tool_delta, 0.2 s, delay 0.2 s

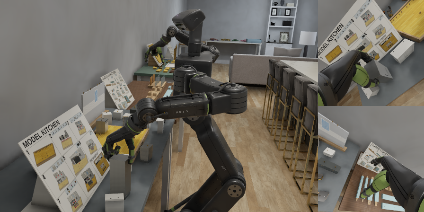R -20 277 2035, -1 100 1, -95 -1 32, 96, tips 15 -12 123, 24 105 124, 6 106 125, -10 40 66, -21 39 60. L -121 482 986, 0 100 0, 94 0 -34, 59, tips 15 -7 124, 23 -81 126, 7 -82 125, -10 -40 66, -21 -39 59. Base. Camera 598, 1 28 96, 100 -4 0

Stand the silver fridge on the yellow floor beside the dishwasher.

R500500500t500500500r500500500l500499500 L500500500500500500481t501476498i499511499m499512498r500500497l501500497 B500500500
